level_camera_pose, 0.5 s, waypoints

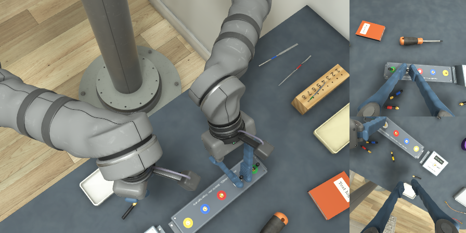R -66 665 125, 0 100 0, -14 0 -99, 22. L 145 740 148, 29 85 -43, -84 1 -55, 6. Camera 821, 0 93 37, 100 0 0
R484666281500600500486500401022 L536685287529585457416501445006

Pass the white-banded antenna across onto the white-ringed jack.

R483666281500600500486500401021 L536686287528585456415501448000
